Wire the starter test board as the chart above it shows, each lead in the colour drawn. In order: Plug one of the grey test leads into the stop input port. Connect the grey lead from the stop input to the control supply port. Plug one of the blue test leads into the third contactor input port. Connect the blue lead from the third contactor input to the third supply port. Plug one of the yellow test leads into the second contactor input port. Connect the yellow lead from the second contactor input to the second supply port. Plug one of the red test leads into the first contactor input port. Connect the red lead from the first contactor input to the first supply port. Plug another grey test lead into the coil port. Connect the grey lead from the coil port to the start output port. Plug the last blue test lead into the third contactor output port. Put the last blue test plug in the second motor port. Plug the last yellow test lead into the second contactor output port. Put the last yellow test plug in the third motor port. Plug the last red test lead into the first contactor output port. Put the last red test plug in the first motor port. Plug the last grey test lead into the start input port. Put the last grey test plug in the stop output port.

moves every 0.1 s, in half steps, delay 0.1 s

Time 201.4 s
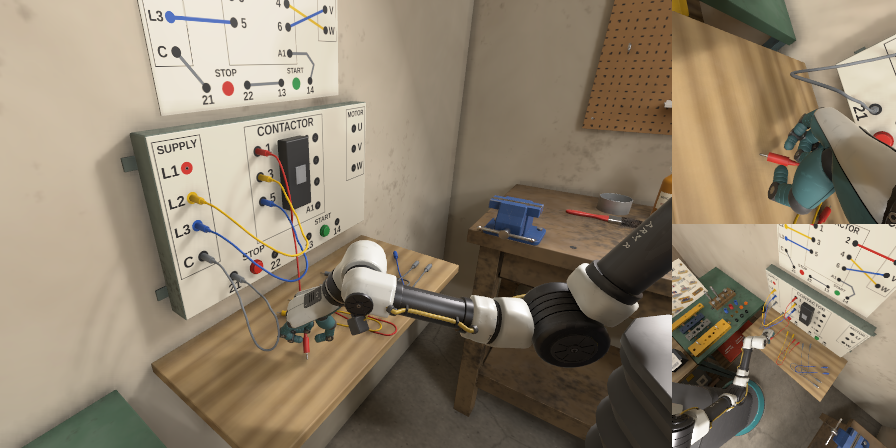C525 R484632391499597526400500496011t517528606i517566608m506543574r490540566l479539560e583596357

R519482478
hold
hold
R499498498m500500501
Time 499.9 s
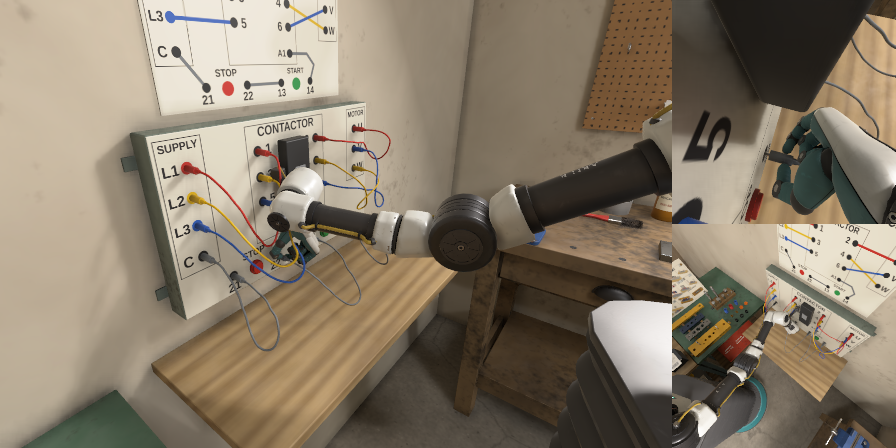C525 R466611434439579499560547565007t514531606i518561609m507545562r490543556l478542551e548565374

R513500483m500499506r500498506l501498505
R509500488t502501500m500500506r500499505l501497506
R505498493m500500506l500499503
Rm500499505r500498503l500500502
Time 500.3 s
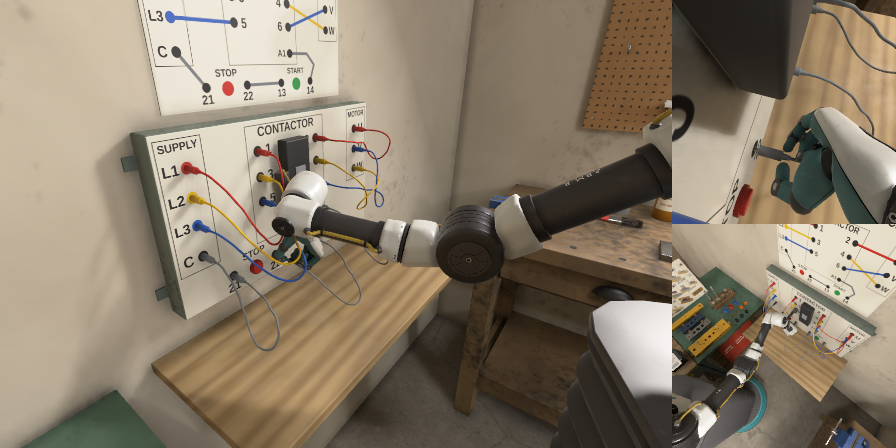C525 R468612432439579499560547565006t517532606i518562608m507545569r490541561l478540556e550569373

Rt501505500i501495500m500499504r500499505l501499503
hold
Ri500495500
Ri500495500
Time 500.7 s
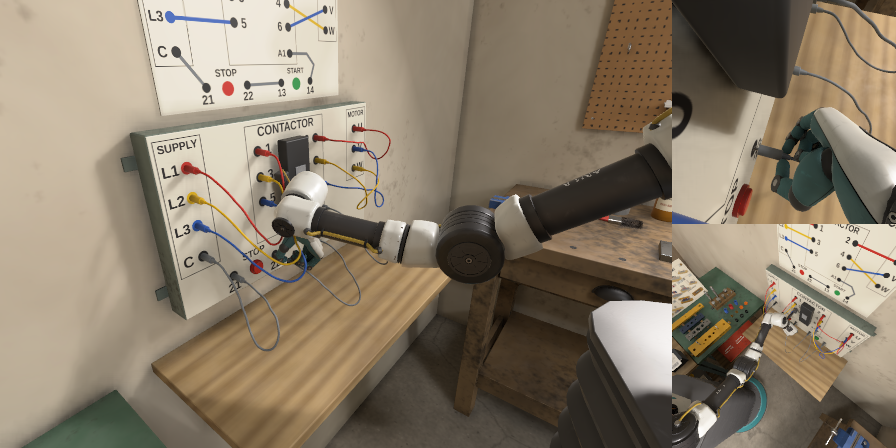C525 R468612432439579499560547565000t517536606i519558608m507543574r490540566l479539559e550569373

Rt500498499i500498499
Rt501502498i501495497m500500498r500500498l500501498
Rt501506497i501493496m500500497r500500497l501500497
R497496502m500500497r500500497l501500497
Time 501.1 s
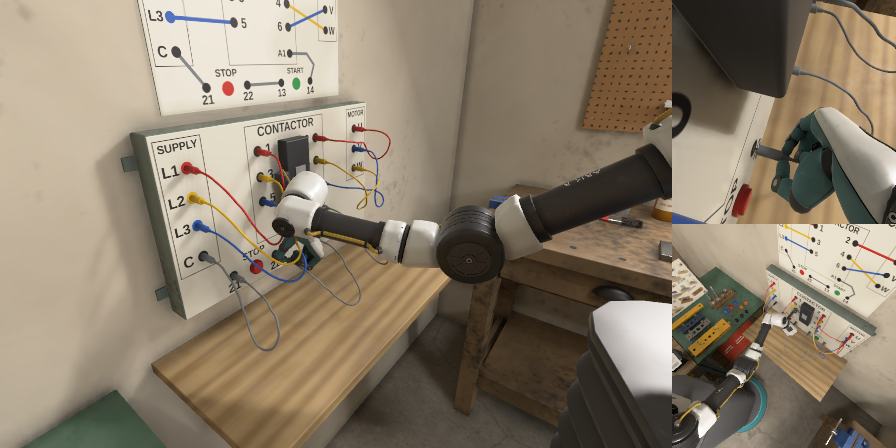C525 R468612432439579499560547565000t518536605i519555607m507543573r490540565l479539558e550569373

R493496504t501505498i501496498m500500497r500500497l501500497
R488494507t501505498i501495498m500500497r500500497
R487494510t501506497i501494497m500500497r500500497l500500498
R484494512t502508497i501493497m500500497r500501497l500500498
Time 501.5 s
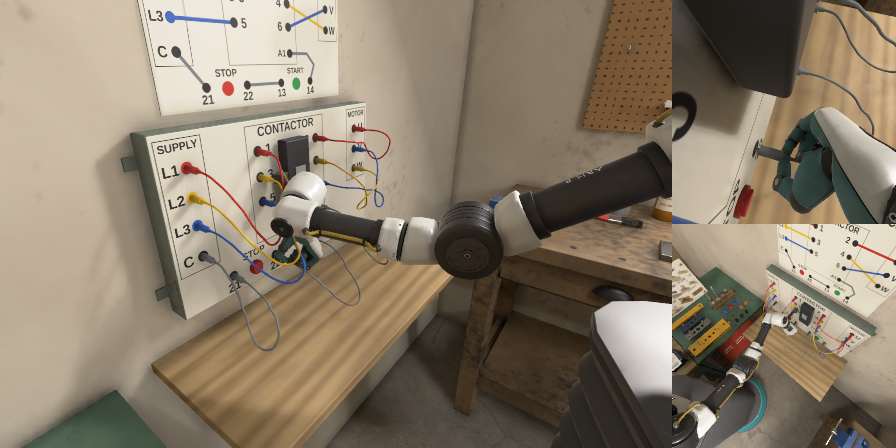C525 R467612432439579499560547565000t516537605i519555607m507543569r490540561l479539555e549568373

R482494513t503509496i502491496m500500497l500501498
R481494511i502490495m500500497r500501497l500501498
Rt503511494i502489494m500500497
Rt503511495m500501498r500501498l500501499
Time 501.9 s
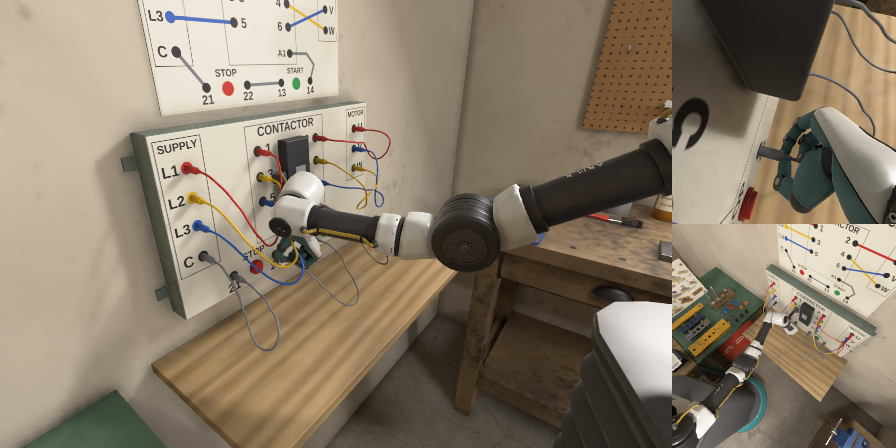C525 R466612433439579499560547565000t516537605i521555606m507544565r490541558l479540552e547565374

Ri501489495l500501499
Rm500501499r500501499l500501499
hold
R490494506t503509496i502491496m500500501r500501500
R492494502t502502499i500499499m500499505r500500503l501498502
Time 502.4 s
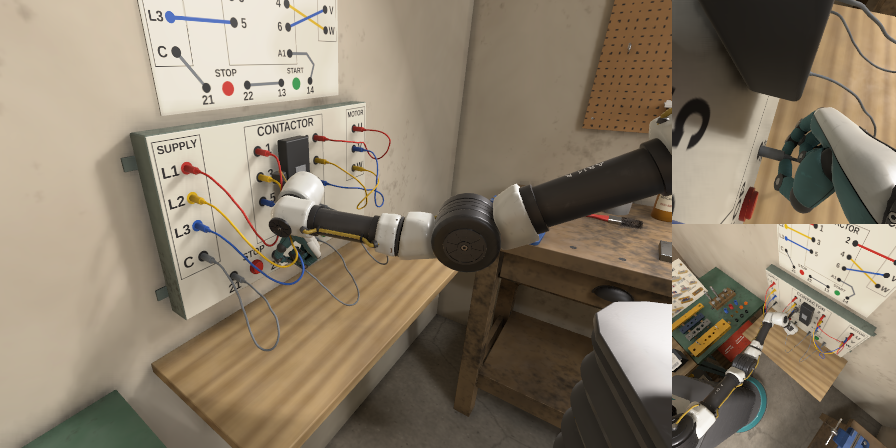C525 R466612433439579499560547565000t516538605i519555606m507545563r490542556l478542551e547565374

R496494500t502495501i499507501m499499509r500498508l500499505
R498494497t501492503i498509501m499501507l500498505
R507490496t502491504i498509502m500500506r500499503
R517482493t501494501i499505501m500500502r500500502l500500502
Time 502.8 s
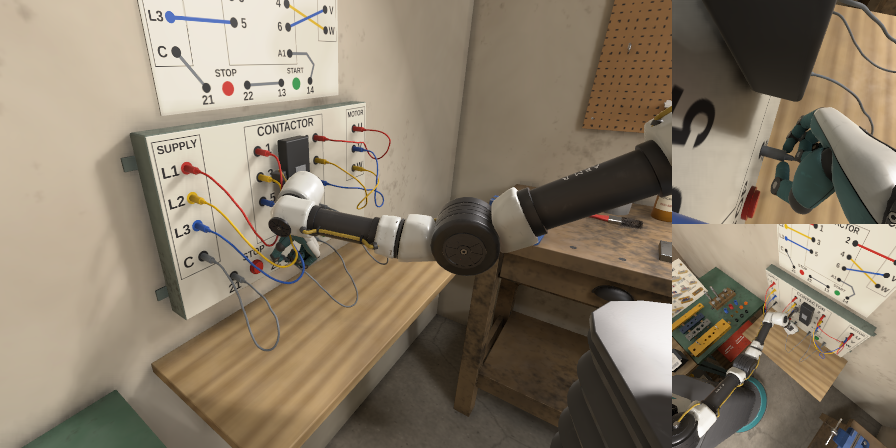C525 R466612433439579499560547565007t517532607i518562607m506544571r490540563l478539556e548566373

R533468488t500499499i499501500m500500502r500500502l501500502
R549456481m500500502
R559446474m500500501r500500502l500500502
R557430467l500500502
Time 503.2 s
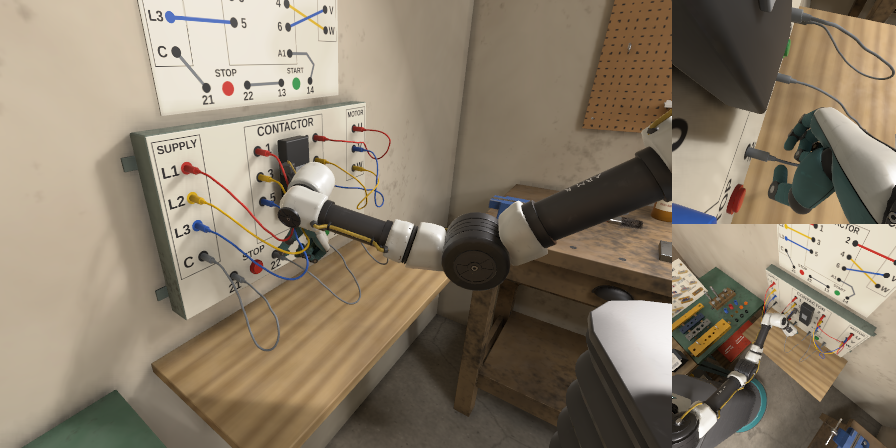C525 R473606431439579499560547565011t518529607i517565608m506544574r490540565l479539558e553573373

R553424468502498499500t499489501i499512500
R550436471505494497500t498488502
R552460478511486491500t498490501
R556482482518476487500t499496499
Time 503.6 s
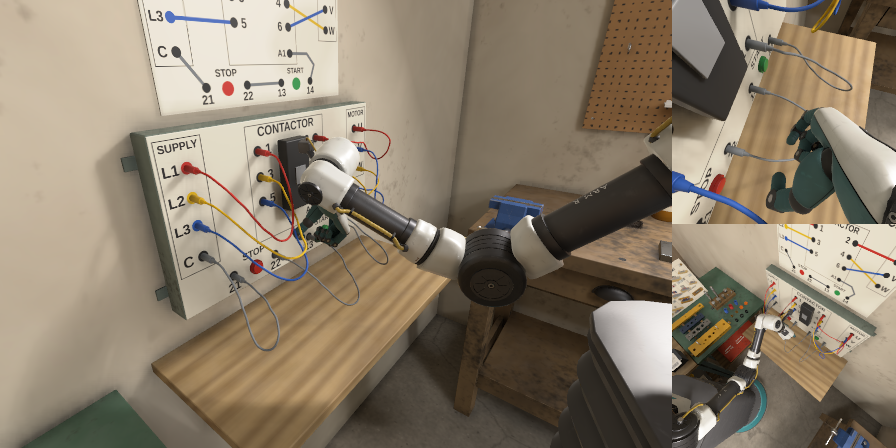C525 R483593425439580499558545568026t516519608i516576608m506544574r490540566l479539560e559579372

R561498486522472485500
R561506491524470486500
R560506492525472483500
R560506492525472483500
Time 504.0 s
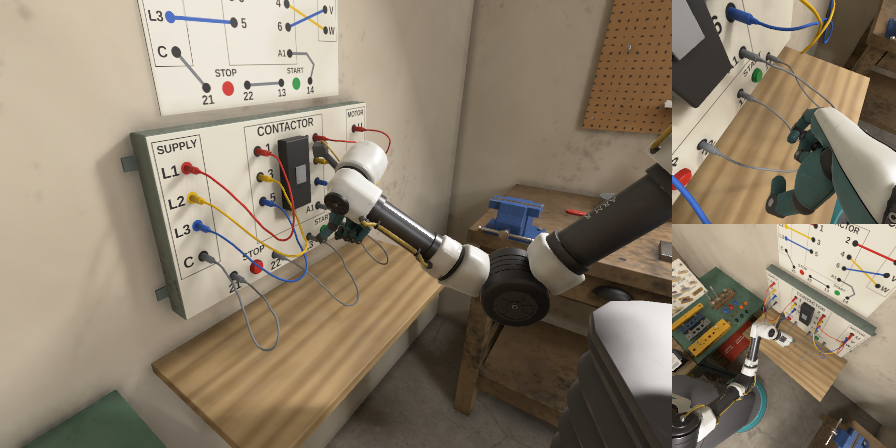C525 R495594424447585501547528584029t516517607i516577608m506544574r490540566l479539560e568587369

R557504491524472482500
R556504494524474482500
R554500495525476479500
R555500496525476479500
